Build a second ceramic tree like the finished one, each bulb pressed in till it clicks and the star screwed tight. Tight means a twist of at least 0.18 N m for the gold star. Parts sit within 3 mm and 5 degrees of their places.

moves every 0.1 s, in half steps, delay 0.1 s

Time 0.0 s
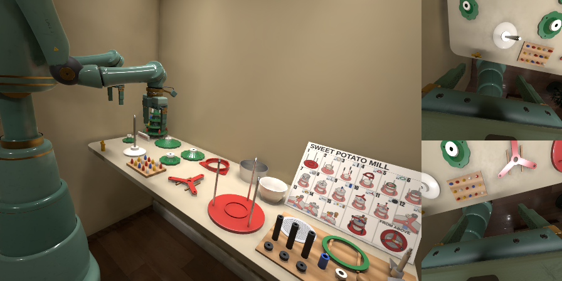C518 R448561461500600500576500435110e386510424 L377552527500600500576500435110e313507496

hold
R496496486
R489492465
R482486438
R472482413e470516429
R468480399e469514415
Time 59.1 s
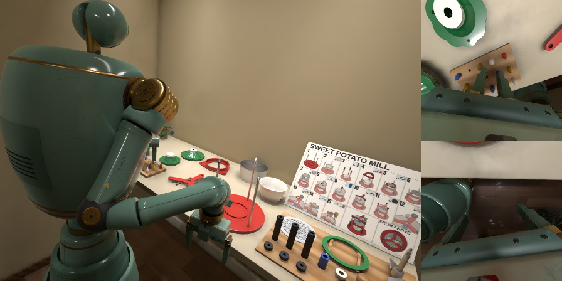C518 R514629368500600500591500458110e444587353 L443613490499600499523499403023e372560510

L542504484
L521502493
hold
L500498500
hold
hold
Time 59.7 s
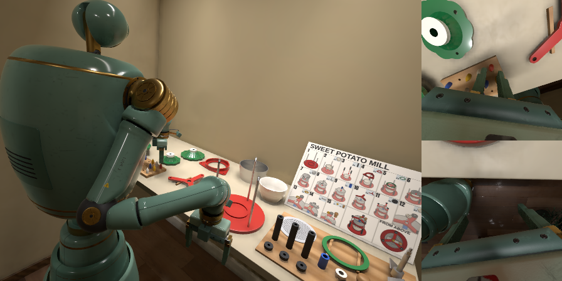C518 R514629368500600500591500458110e444587353 L451614487500600499524499403023e382560506

hold
L500500500
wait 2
L498522500
L498542500
L498542500
L500526498
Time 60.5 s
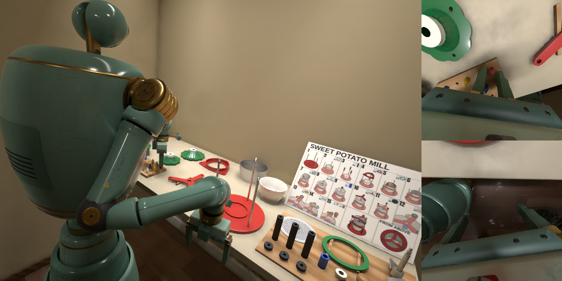C518 R514629368500600500591500458110e444587353 L451619487500600499524499403023e381563505

L500514498
hold
hold
L498498500500500500476
hold
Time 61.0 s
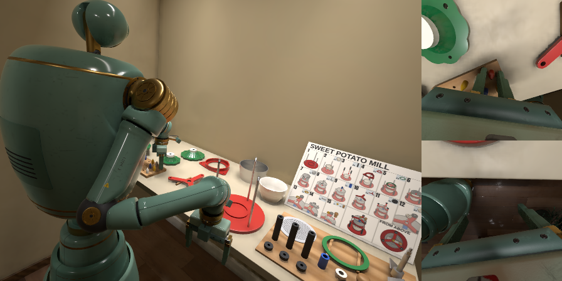C518 R514629368500600500591500458110e444587353 L451622487500600499524499403023e381565503

hold
L500500500
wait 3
L500478500
L498458502500498500500
L492444513502494500500
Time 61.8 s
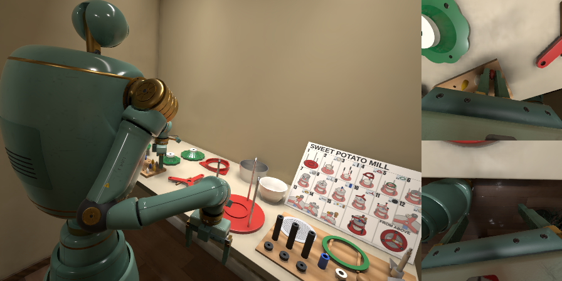C518 R514629368500600500591500458110e444587353 L451620487500600499524499403012e381564504

L483442526500492500500
L469450553500488502500e465468527
L455466575498484502500
L449482586500484500500
L447492590500484500500
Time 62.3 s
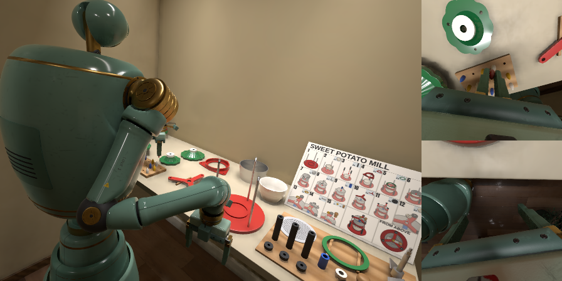C518 R514629368500600500591500458110e444587353 L445607497500600499533499406012e374556511

L445498590500486500500
L445502590500486502500
L445504590500486502500
L445502590502486500500e456500502
L449498584502488500500
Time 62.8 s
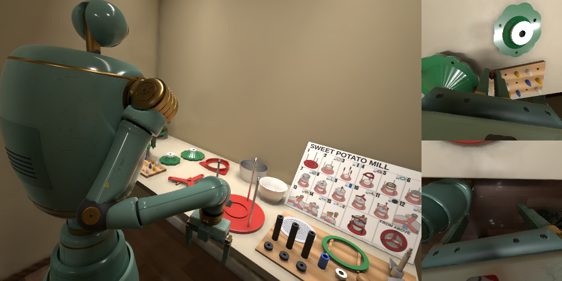C518 R514629368500600500591500458110e444587353 L430607521500600499545499411012e359553514

L455496573500490500500
L467492557500492500500
L479494537
L490496517
hold
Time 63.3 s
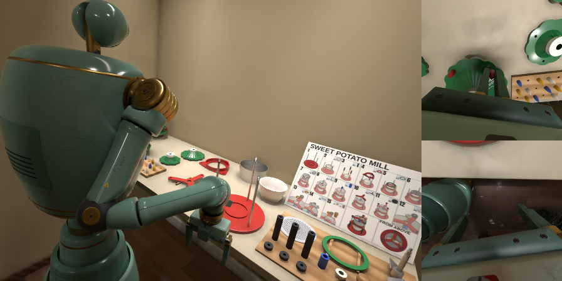C518 R514629368500600500591500458110e444587353 L420606538501600499552499415012e352552515

hold
hold
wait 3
L498508500
L498518500
L498518500
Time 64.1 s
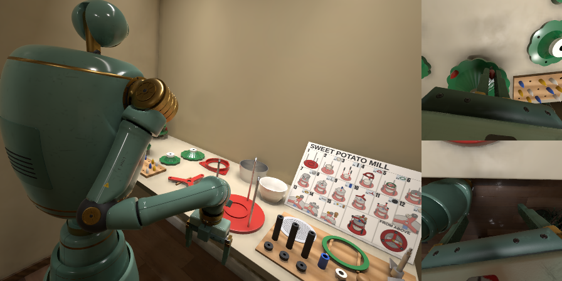C518 R514629368500600500591500458110e444587353 L420607539500600499552499415012e352552515

L500514500
L500512500
L500514498
L500510498
hold
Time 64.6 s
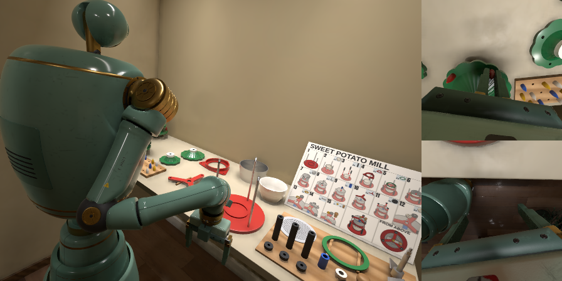C518 R514629368500600500591500458110e444587353 L420611539500600499552499415012e352554514

hold
L500512500
L500520500
L500518500
L502510500
hold
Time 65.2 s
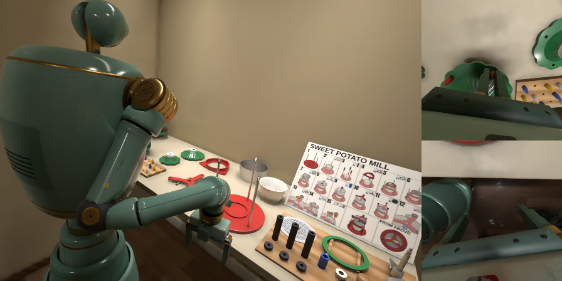C518 R514629368500600500591500458110e444587353 L419613539500600499552499415012e353555513

hold
L502502500
L502496500500500498514
L502494500500500498509
hold
hold
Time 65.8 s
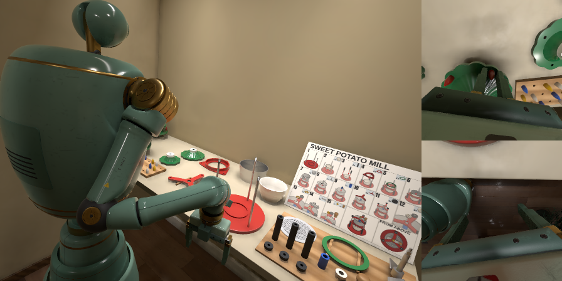C518 R514629368500600500591500458110e444587353 L420612539500600499552499415021e352555513

hold
hold
L500478500
L502456500502500500500
L512440500505500493500
L527440503508500487506
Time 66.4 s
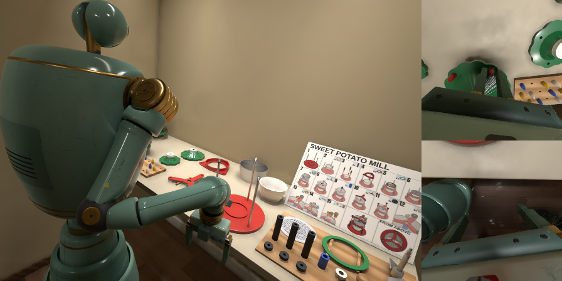C518 R514629368500600500591500458110e444587353 L420608539501600500552499415021e352552514

L555452507513500478500
L586470507516498472516
L608488506518500469500
L618502508520500469514
L620512508520500469500
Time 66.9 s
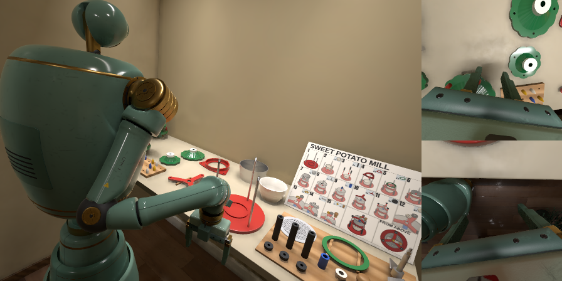C518 R514629368500600500591500458110e444587353 L437598540521597512552499415043e357552515

L618516506518500469511
L618516506518500469500
L616514507518500471500
L610512506517500474500
L600506505515500476500
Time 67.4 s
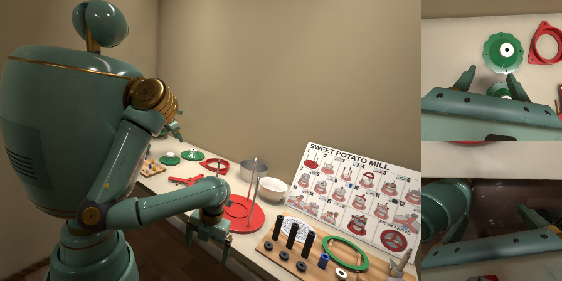C518 R514629368500600500591500458110e444587353 L468601543544586526552499415068e375560509

L575502504512500482500
L551500501509500489500
L526500501
hold
hold
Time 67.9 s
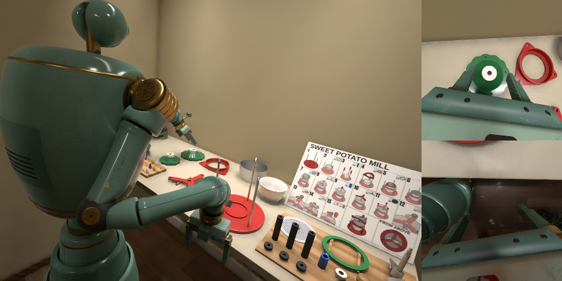C518 R514629368500600500591500458110e444587353 L485602544555577533552500415068e387560504

hold
hold
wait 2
L504518503
L509538507
L511550507
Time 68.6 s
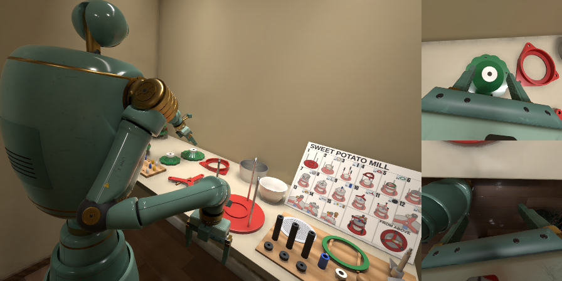C518 R514629368500600500591500458110e444587353 L486605544555577533552500415068e387561503

L509552507
L509544505
L506534503
L504518501
hold
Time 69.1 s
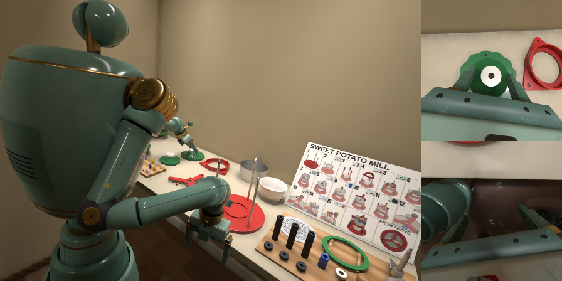C518 R514629368500600500591500458110e444587353 L488616546555577533552500415068e393563499

hold
L498500500500500500460
L498500500500500500460
L500500500500500500460
L500500500500500500490
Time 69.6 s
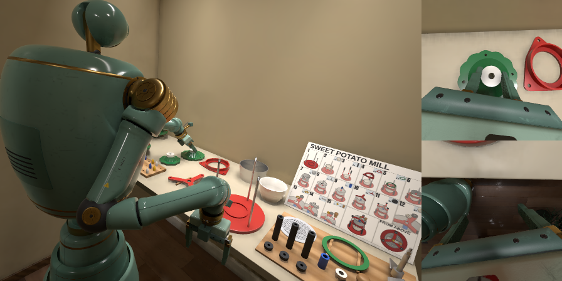C518 R514629368500600500591500458110e444587353 L489617546555577534552500415041e393563499

L500500500500500498490
L500500500500500498490
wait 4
L498480498
L494456499
L481430496
L463416493
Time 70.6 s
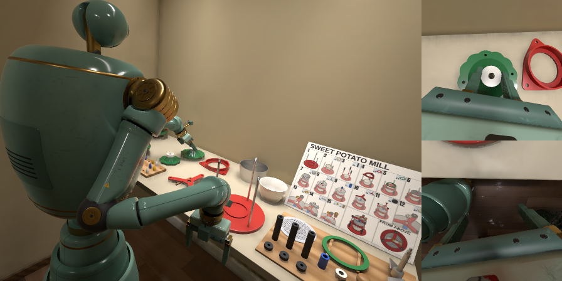C518 R514629368500600500591500458110e444587353 L488613546555576533552500415040e392562500

L446412489500500500500e434488537
L436414490
L432418491
L430420491
L426422492
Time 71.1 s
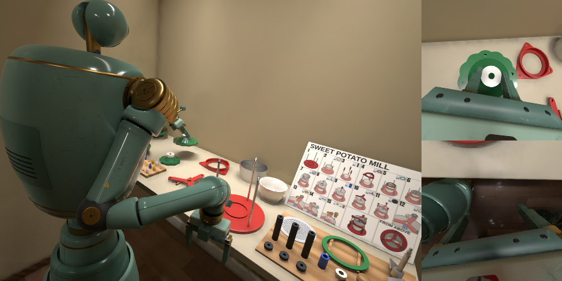C518 R514629368500600500591500458110e444587353 L474591543555576533552500415040e375560508

L420424492
L418430493
L416432493
L416434491
L412436492
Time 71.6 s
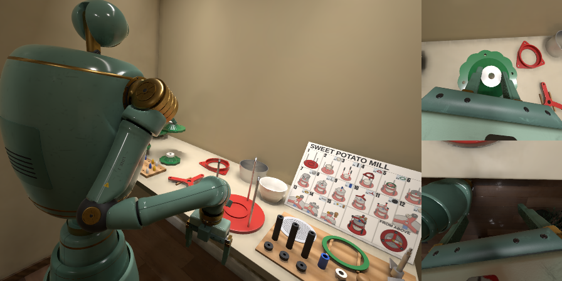C518 R514629368500600500591500458110e444587353 L454573541555576533552500415040e356554514

L410440492
L408444492
L406448492
L404454491
L401460487
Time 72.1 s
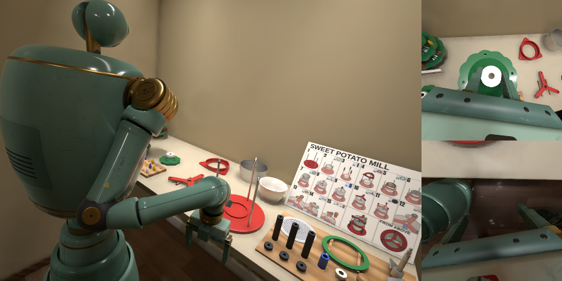C518 R514629368500600500591500458110e444587353 L430558539555576533552499415040e334545514

L401468485
L407482484
L421498486
L448512489
L471518494
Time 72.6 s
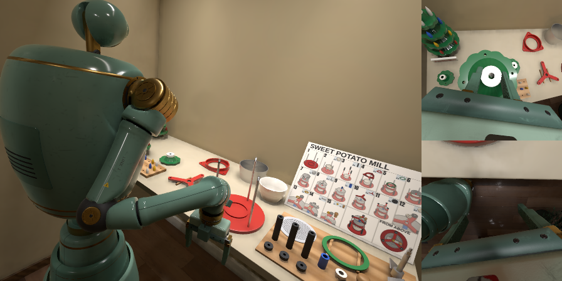C518 R514629368500600500591500458110e444587353 L406552535555576533552499415040e310537503

L490514497
hold
hold
hold
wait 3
L498508498
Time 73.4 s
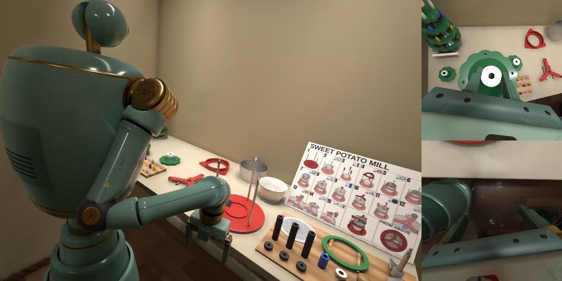C518 R514629368500600500591500458110e444587353 L402555534555576533552499415040e306536500

L498520498
L498524498
L500522498
L500520498
L500518498
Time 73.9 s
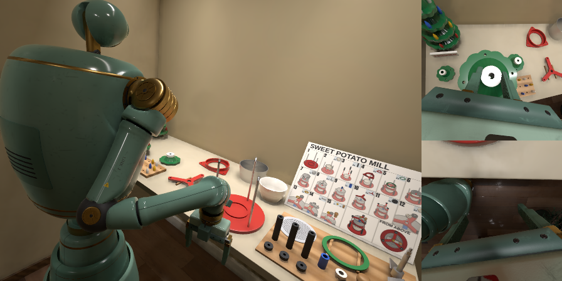C518 R514629368500600500591500458110e444587353 L402560534555576533552500415040e305538498

L500510500
hold
hold
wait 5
L500518498
L500542498
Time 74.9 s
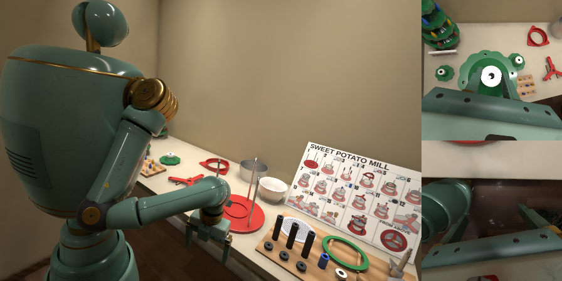C518 R514629368500600500591500458110e444587353 L402563534555576533552500415040e305539498

L500564500
L500578500
L500586498
L500584498
L500572498
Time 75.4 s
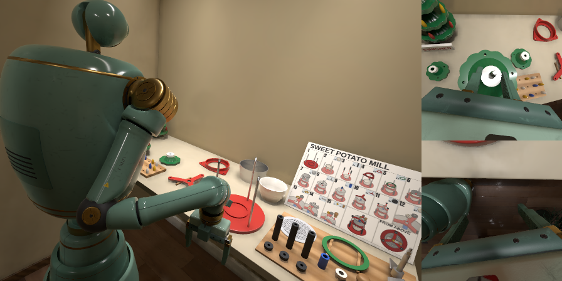C518 R514629368500600500591500458110e444587353 L402580534555576533552500415040e303545495

L500558498
L500542498
L500528498500500502522
L500514498
hold
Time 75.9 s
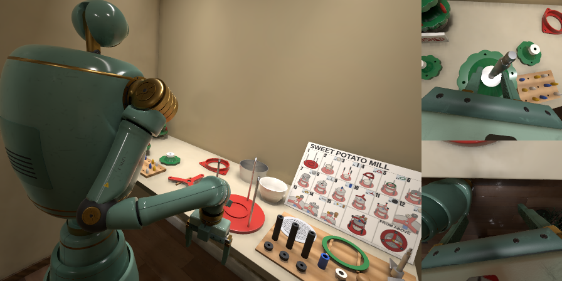C518 R514629368500600500591500458110e444587353 L402594534555577533552500414045e304550492

hold
hold
hold
L489482493
L478464487
L471452482498502500500
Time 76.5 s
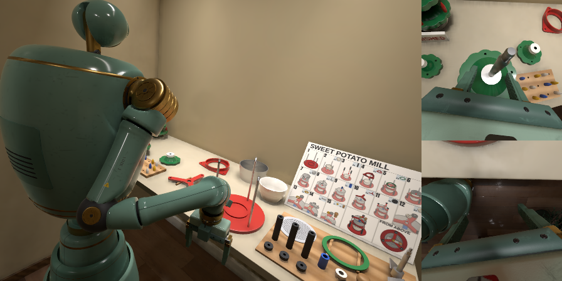C518 R514629368500600500591500458110e444587353 L401593533555577533552500415062e303549492

L471450480496504503500
L478460475493508511500
L490476469490512517492
L507500459489516524500
L521522449488520528489
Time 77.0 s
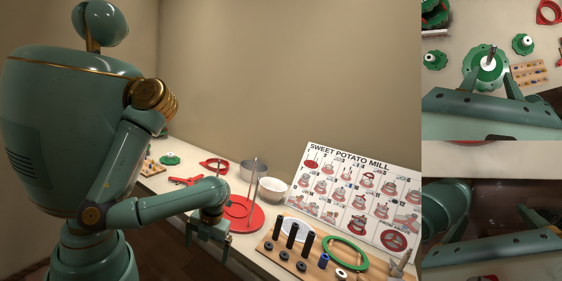C518 R514629368500600500591500458110e444587353 L395583526550583526546500411054e299540491

L533538443486522530500
L539548442488522530489
L541556442490522530500
L543560444490524532493
L546562449492522531500
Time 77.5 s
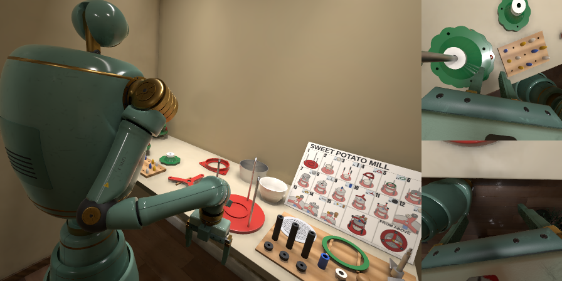C518 R514629368500600500591500458110e444587353 L404595511529595508528500404025e315551502

L547562455494522529500
L543560462496522529500
L540552468497518527500
L533538477498514518500
L522526485498510512500
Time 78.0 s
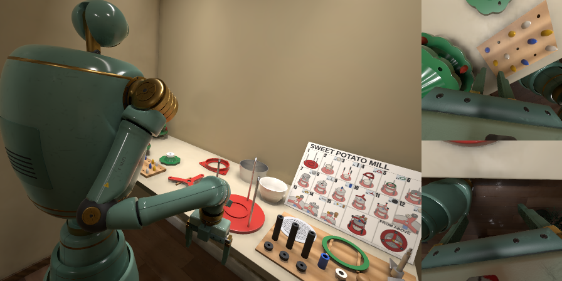C518 R514629368500600499591500458110e444587353 L416611501504600500509500400025e341560509

L511512492
hold
hold
hold
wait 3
L498522500
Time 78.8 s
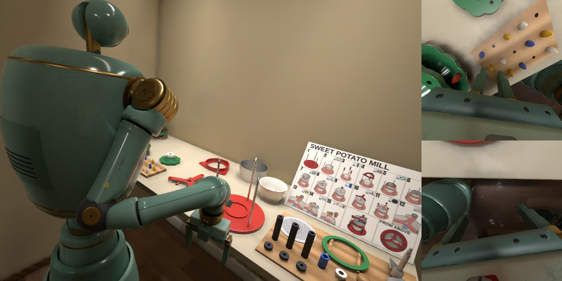C518 R514629368500600500591500458110e444587353 L418613500500600499506499400025e347562509

L498542500
L498542500
L500526500
L500514498
hold
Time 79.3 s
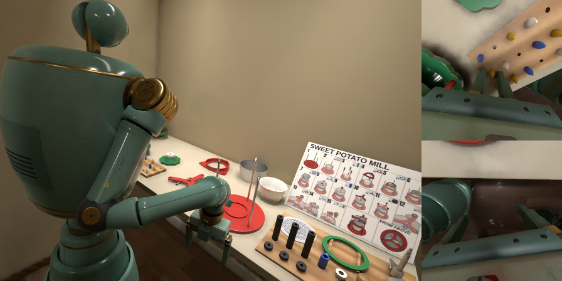C518 R514629368500600500591500458110e444587353 L418621500500600499507499400025e346566506

L500500500
L500498500500500500475
hold
hold
L500500500
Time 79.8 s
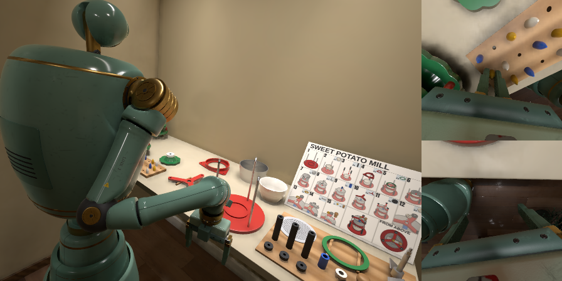C518 R514629368500600500591500458110e444587353 L418622500500600499506499400012e346566506

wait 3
L500480500
L498458500500502500500
L487434506500506500500e490466519
L474420514500512502500
L457418522500516502500
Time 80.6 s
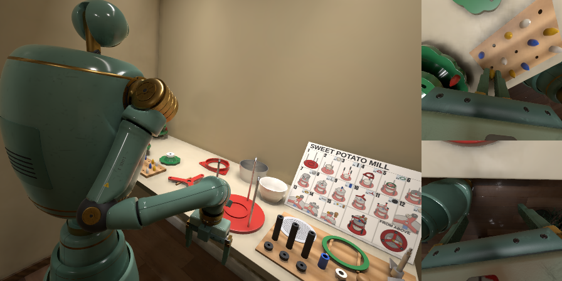C518 R514629368500600500591500458110e444587353 L417614501501600500505499400012e345562509

L443424530500516502500
L434430535498518500500
L431436540498520500500
L430442548500522502500
L430450554500522502500e437468484
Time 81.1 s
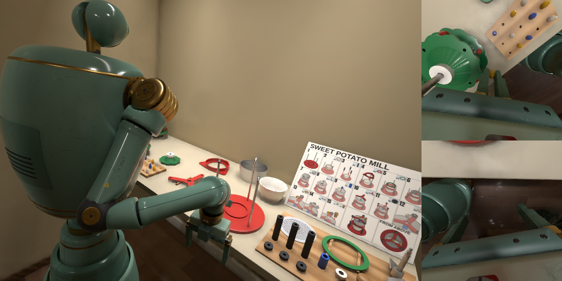C518 R514629368500600500591500458110e444587353 L403594508501600499489499401012e331548512

L434464563500524502500
L441478570500524500500
L460498578500522500500
L479518582500520502500
L496532577502516502500
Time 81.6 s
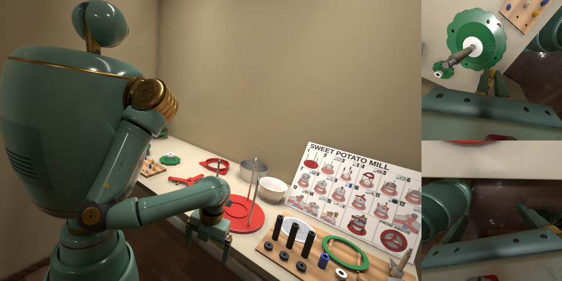C518 R514629368500600500591500458110e444587353 L387586525501600499468499405012e318542507

L507534570502510500500
L511528551
L509518535502502500500
L506510517
hold
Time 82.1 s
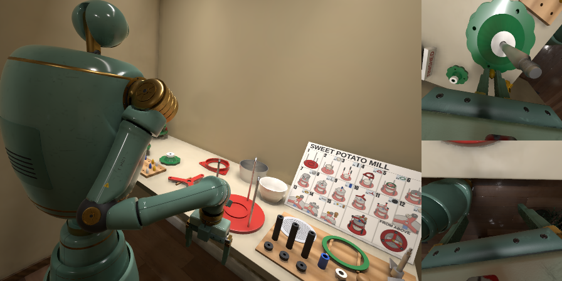C518 R514629368500600500591500458110e444587353 L388593541500600499460499408012e324547509

L500500500
hold
hold
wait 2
L502508500
L502518502
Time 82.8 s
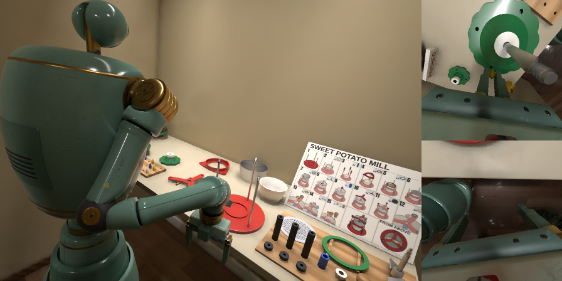C518 R514629368500600500591500458110e444587353 L388594542500600499460499408012e325548509

L502518502
L500514500
L500512500
L500512498
hold
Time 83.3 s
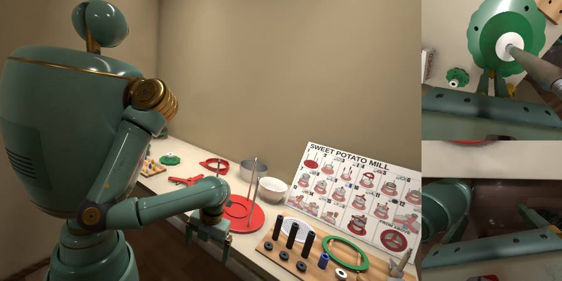C518 R514629368500600500591500458110e444587353 L388598543500600499460499408012e326550508

L500504500
L500502500
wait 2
L502500500
L502502502
L502510502
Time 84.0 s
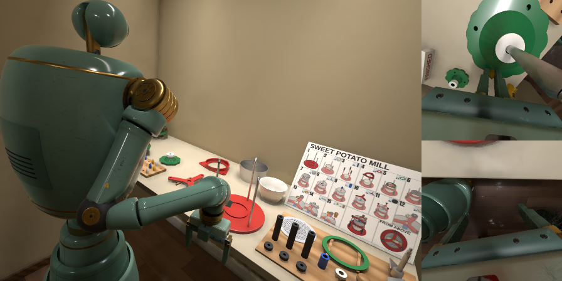C518 R514629368500600500591500458110e444587353 L388599543500600499460499408012e326551508

L502520500
L500518500
hold
hold
L500504500
L500498500500500500514
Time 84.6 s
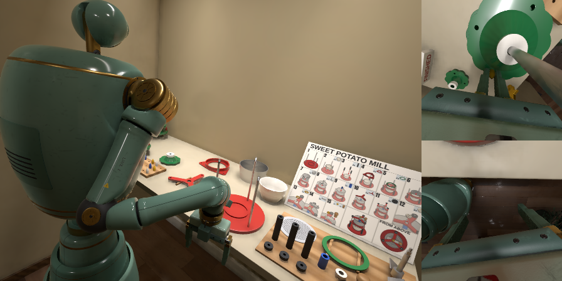C518 R514629368500600500591500458110e444587353 L389601543500600499460500408012e326551508

L500498498500500500508
hold
hold
L500498500
hold
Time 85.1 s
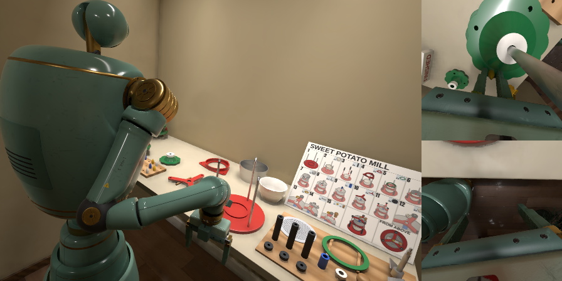C518 R514629368500600500591500458110e444587353 L389600543500600499460500408020e326551508

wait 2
L500480500
L500458498
L498444488
L501442474
L507448447
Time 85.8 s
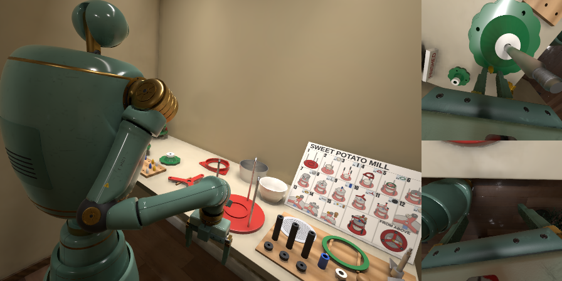C518 R514629368500600500591500458110e444587353 L389593542501600499460500408020e325547509

L513460420e488480500
L522478404e496492501
L533498403500498500503
L546518409
L558532418
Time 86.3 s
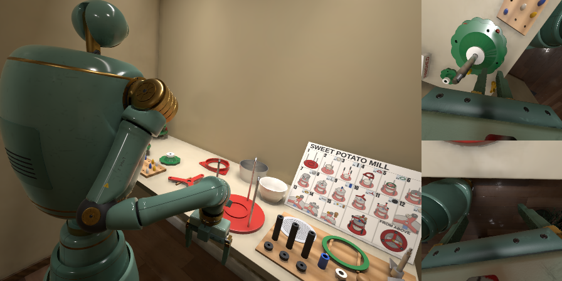C518 R514629368500600500591500458110e444587353 L393585522500600500461501408024e323543510

L567542430
L575548442498500500500
L580554453e583550503
L584556463e584554495
L585556471e583552489
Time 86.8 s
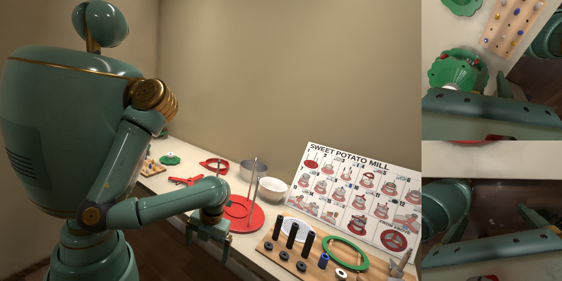C518 R514629368500600499591500458110e444587353 L411597505499600500461499408023e341552513

L585556474500498498500
L580550479
L574542482
L557530486
L537520489
